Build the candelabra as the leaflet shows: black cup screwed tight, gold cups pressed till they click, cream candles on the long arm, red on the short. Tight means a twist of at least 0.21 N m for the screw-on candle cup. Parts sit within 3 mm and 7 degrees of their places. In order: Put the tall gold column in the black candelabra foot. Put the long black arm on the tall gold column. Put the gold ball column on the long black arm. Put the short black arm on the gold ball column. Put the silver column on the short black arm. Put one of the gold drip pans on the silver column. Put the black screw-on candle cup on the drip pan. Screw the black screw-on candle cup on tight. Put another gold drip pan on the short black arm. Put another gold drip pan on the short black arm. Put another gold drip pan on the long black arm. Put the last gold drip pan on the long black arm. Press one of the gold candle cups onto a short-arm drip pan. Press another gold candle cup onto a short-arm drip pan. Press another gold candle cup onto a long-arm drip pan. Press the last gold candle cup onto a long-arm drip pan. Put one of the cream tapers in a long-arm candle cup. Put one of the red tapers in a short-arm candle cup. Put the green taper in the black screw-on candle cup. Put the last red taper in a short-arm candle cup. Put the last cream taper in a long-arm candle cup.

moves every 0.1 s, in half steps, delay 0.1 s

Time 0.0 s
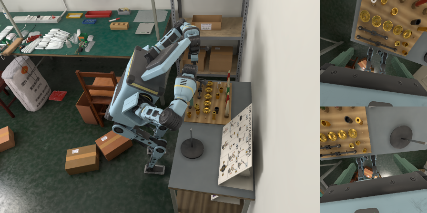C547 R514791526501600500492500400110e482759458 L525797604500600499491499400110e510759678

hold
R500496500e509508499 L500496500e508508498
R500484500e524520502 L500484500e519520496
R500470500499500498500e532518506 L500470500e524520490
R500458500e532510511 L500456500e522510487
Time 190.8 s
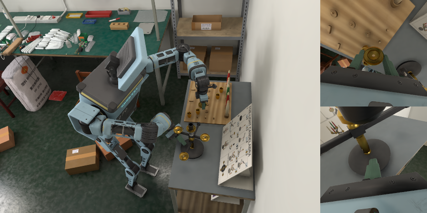C547 R498854483560554440429501430000e451779455 L531829539500600499510499401053e507771613

L471482401498502500500
L473484405498502500500
L475488414500502500500
L481496431
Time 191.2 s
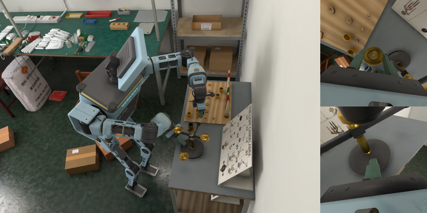C547 R498854483560554440429501430000e451779455 L525825518500600498509498400053e513770595

L488502456
L493508477
L497516492
L500518500
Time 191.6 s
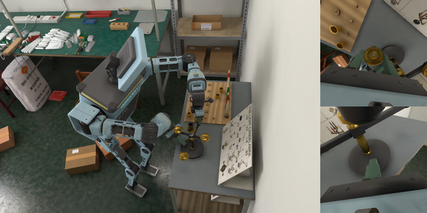C547 R498854483560554440429501430000e451779455 L522825507500600499508499400053e515770585

hold
hold
hold
hold
hold
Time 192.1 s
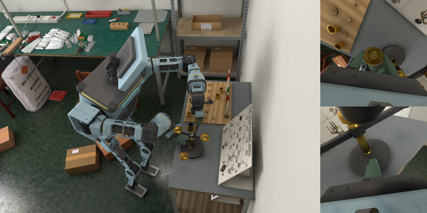C547 R498854483560554440429501430000e451779455 L522827507500600499508499400053e515771585

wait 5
L502502500
L502504500502500498500
L502508500
L502510498
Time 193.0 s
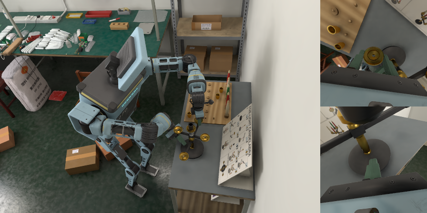C547 R498854483560554440429501430000e451779455 L522827507500600500508500400053e515771584

L500510500
L500510500
L500510500
L500512500
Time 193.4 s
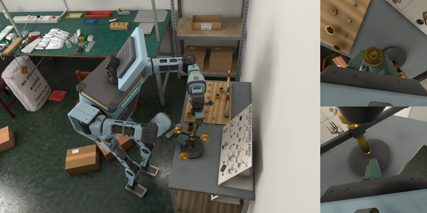C547 R498854483560554440429501430000e451779455 L522830507501600500508500400053e515772584

L500512500
L500510500
L500510500
L500510500
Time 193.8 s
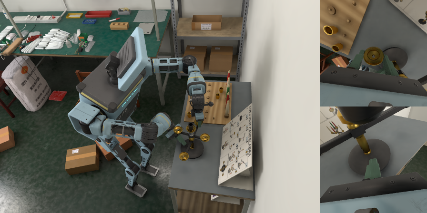C547 R498854483560554440429501430000e451779455 L522832507500600500508500400053e515773584

hold
hold
hold
hold
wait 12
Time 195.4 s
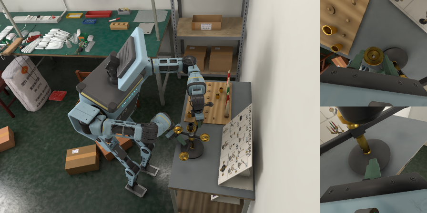C547 R498854483560554440429501430000e451779455 L522832507501600499508499400053e515774584

hold
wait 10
L502504500500500502519
hold
hold
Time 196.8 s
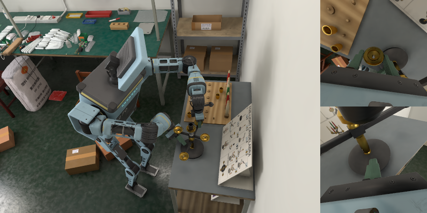C547 R498854483560554440429501430000e451779455 L522833507500600499508499400063e515774584

L500500498
L500494498
L500484500
L500472500500502500500
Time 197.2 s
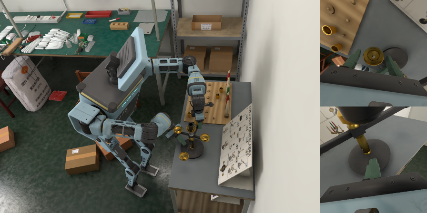C547 R498854483560554440429501430000e451779455 L522832507500600499508499400072e515774584

L500460500
L499460506500502500500
L496474518500502500500
L487488537500504500500
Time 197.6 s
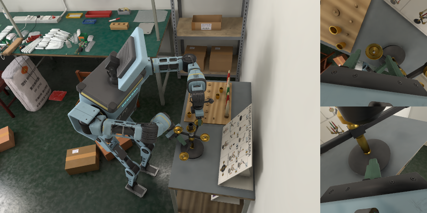C547 R498854483560554440429501430000e451779455 L522824508500600499507499400072e515771585

L478496558500508500500e492490557
L472506575500510500476
L468520584500512500500
L468538586500512500500
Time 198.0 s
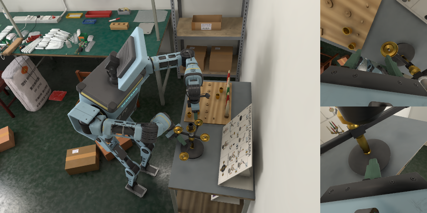C547 R498854483560554440429501430000e451779455 L517824521500600499501499400063e513769597

L470548583500512502500
L474554573502510502500
L480554560502508500500
L484546542
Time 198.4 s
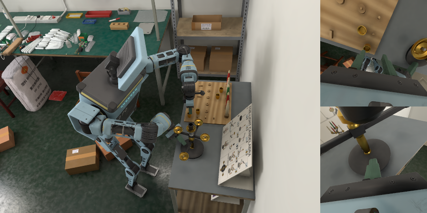C547 R498854483560554440429501430000e451779455 L510835538500600499493499400048e507772614

L493532523500502500500
L497520508
L500510502
hold
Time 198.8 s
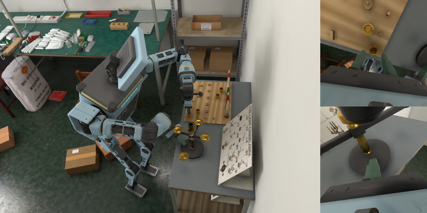C547 R498854483560554440429501430000e451779455 L509841543500600499491499400048e504775619

hold
hold
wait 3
L500508498
L500520498
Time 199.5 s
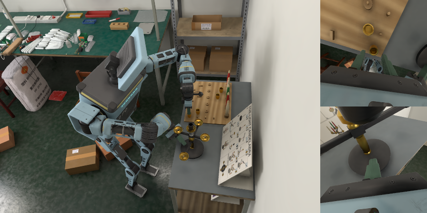C547 R498854483560554440429501430000e451779455 L509841543500600499491499400048e504775619

L500532500
L500540500
L500538500500498500500
L500534500
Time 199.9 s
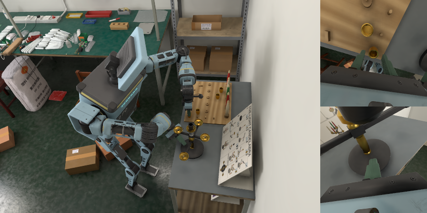C547 R498854483560554440429501430000e451779455 L509847543500600499491499400048e504777619

L500524500e503502496
L502518500
L502508500
hold
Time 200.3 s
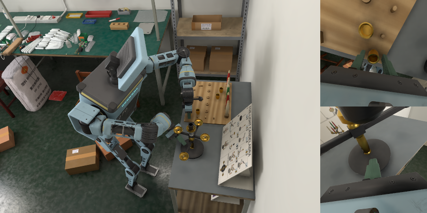C547 R498854483560554440429501430000e451779455 L509853543500600499492499400048e504779618

hold
hold
hold
hold
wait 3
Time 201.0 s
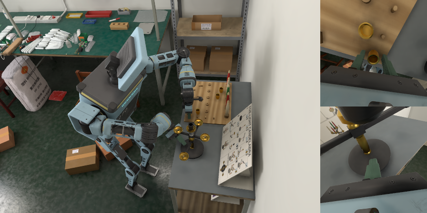C547 R498854483560554440429501430000e451779455 L509853543500600499492499400048e504779618

hold
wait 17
L500502498500500500467
hold
L500500500
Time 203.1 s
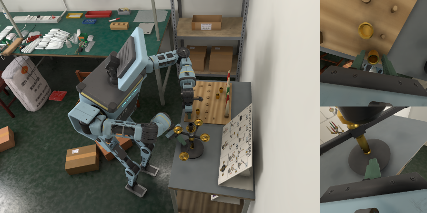C547 R498854483560554440429501430000e451779455 L509853543500600499492499400048e504779617

hold
hold
hold
R500504498
R498510498502500502500 L500490500
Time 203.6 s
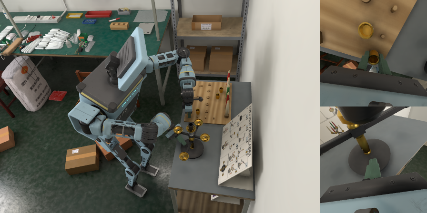C547 R498854483560554440429501430000e451779455 L509853542500600499492499400027e504779617

R499516496503500505500 L500476500
R499522496503500506500 L502464498
R499526494503500506500 L505456495500502500500
R499528494 L509442481500504502500
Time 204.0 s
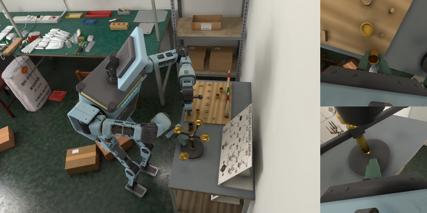C547 R498854483559554440428501430000e451779454 L509847542500600499492499400027e504777618

R499528494505500507500 L515428468500504502500
L519424448500504500500
L524426431500506500500
L529434419502506500500e533472422
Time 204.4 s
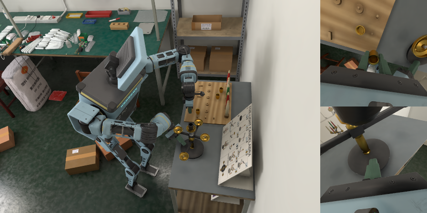C547 R497854483559554440428502430000e451779454 L511832534500600498489498401027e507773614

L530442413502506500500
L529446409500506500500
L527448407498506500500
L527454405500506500500
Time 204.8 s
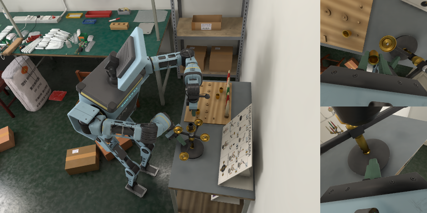C547 R497854483559554440428502430000e451779454 L516819516500600499484499401027e513768596

L526462401500508500500
L526470399
L526472399500506498500
L526474399500506498500
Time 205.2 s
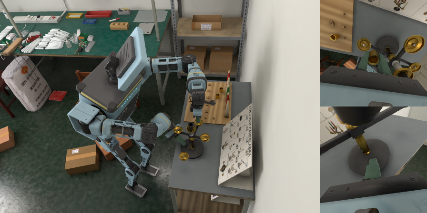C547 R497854483559554440428502430000e451779454 L521811495499600499480499402027e515764574

L526478397498506500500
L525486405498504500500
L523490418498504498500
L520498444
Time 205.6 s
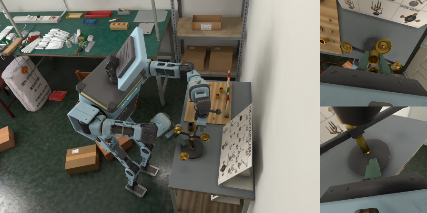C547 R498854483559554440428502430000e451779454 L525806474499600499476499403027e510761551

L515508466
L510518485500500500500
L505522495
L504516499
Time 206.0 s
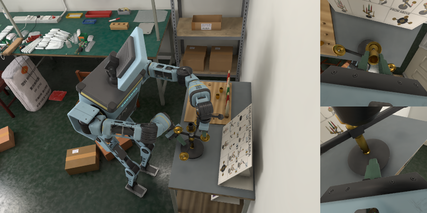C547 R497854483559554440428502430000e451779454 L527807468500600499475499403027e506761542

hold
hold
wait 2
L506504497
L508506497
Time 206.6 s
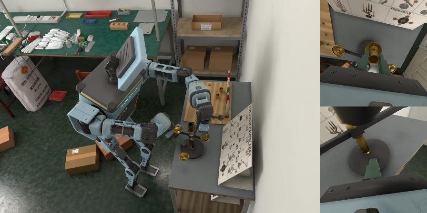C547 R498854483559554440428502430000e451779454 L527809468500600499475499403027e507762542

hold
hold
hold
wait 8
L502504498
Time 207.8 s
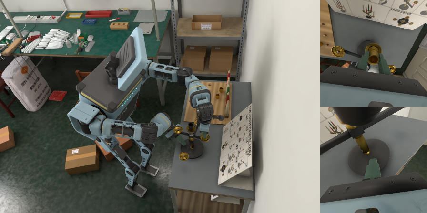C547 R498854483559554440428502430000e451779454 L528809467500600499475499403027e506762542

L502508498
L504512499
L504514499
L504514499
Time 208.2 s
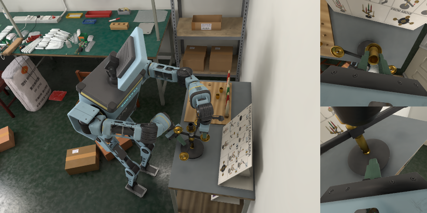C547 R498854483559554440428502430000e451779454 L528811468500600499475499403027e506762542

L502514498
L502514498
L502514498
L502518498
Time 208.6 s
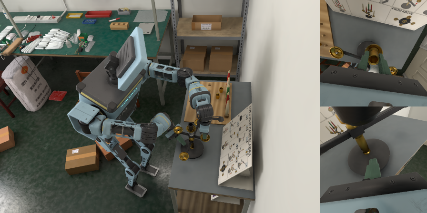C547 R498854483559554440428502430000e451779454 L528812468500600499475499403027e507763542

L502520498
L502524498
L502528498
L502532498
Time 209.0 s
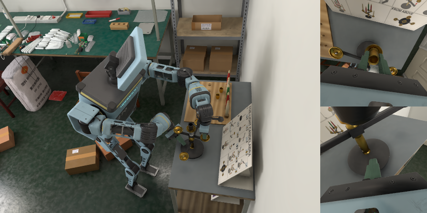C547 R497854483559554440428502430000e451779454 L528813468501600498475499403027e507764542

L502536498
L502540498
L502542498
L502540498
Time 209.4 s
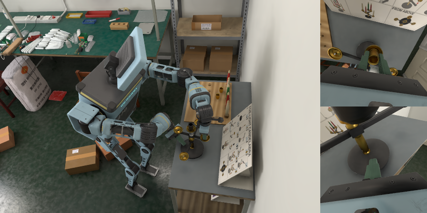C547 R497854483559554440428502430000e450779454 L528814468501600498475498403027e507765542

L502544498
L502550498
L502554498
R506504497500500500500 L505504497502500502500
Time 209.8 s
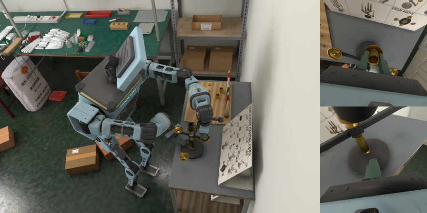C547 R497854483559554440428502430000e451779454 L528814468501600498475498403027e507765542

hold
R509504495502500502500
hold
hold
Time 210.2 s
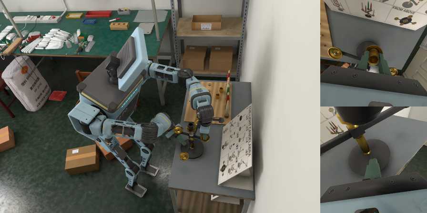C547 R498854483559554440428502430000e451779454 L528814468500600499475499403027e507765542

R500506498
hold
L502504498
L502502498
L502500498
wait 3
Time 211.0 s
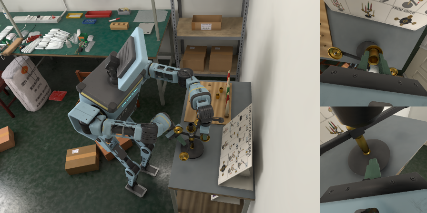C547 R498854483559554440428502430000e451779454 L528814468500600499475499403027e507765542

hold
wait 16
L502500498500502500519
hold
hold
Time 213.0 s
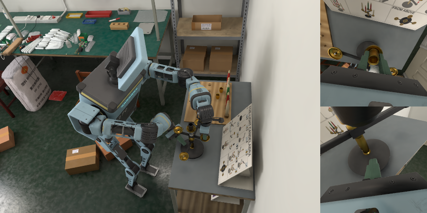C547 R498854483559554440428502430000e451779454 L528814467500600499474499403035e507765542

hold
L500500500
L502490500
L502478500
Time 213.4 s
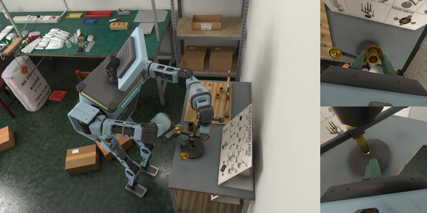C547 R498854483559554440428502430000e451779454 L528814467500600499474499403046e507764542

L500468500
L500462500
L502464502
L501470508500502500500
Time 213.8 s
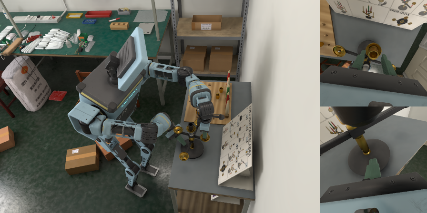C547 R498854483559554440428502430000e451779454 L528808468500600499474499403046e507761542

L501478520500506500500
L501484534500508500500
L500496561500510500500
L499510581500512500503
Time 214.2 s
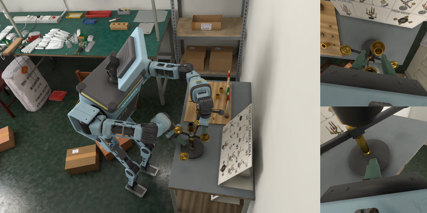C547 R498854483559554440428502430000e451779454 L528802473500600499470499405046e508759546

L501526593500516502500
L501534597502520502500
L499542595502522500500
L497546593500522500500
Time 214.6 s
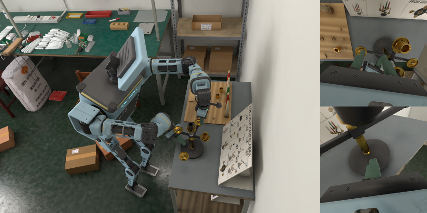C547 R498854483559554440428502430000e451779454 L528808493500600499458499409049e514762567

L495552592500524502500
L495552592502524502500
L496552590502522500500
L496550590500522500500
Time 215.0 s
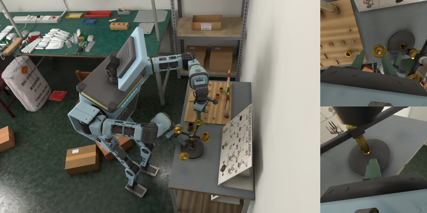C547 R498854483559554440428502430000e451779454 L527819513500600499442499418049e515768588

L496550588500522500500
L496552590500522500500
L494554588500520500500
L495552584500516500500e468504572
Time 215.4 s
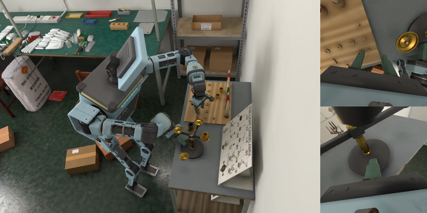C547 R498854483559554440428502430000e451779454 L526830533500600498430499429049e510772607

L496548572502514500500
L498542556500510500500
L499532534
L500520516
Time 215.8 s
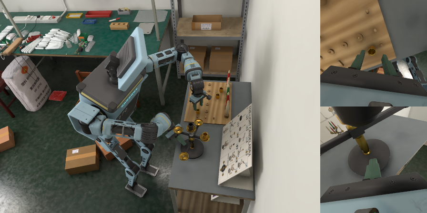C547 R498854483559554440428502430000e451779454 L525840547501600498424499435049e503774621

L499512504
hold
hold
hold
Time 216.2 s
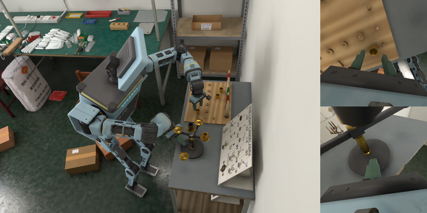C547 R498854483559554440428502430000e451779454 L525842548500600498424499435049e502774622

hold
hold
L500498500
L498498500
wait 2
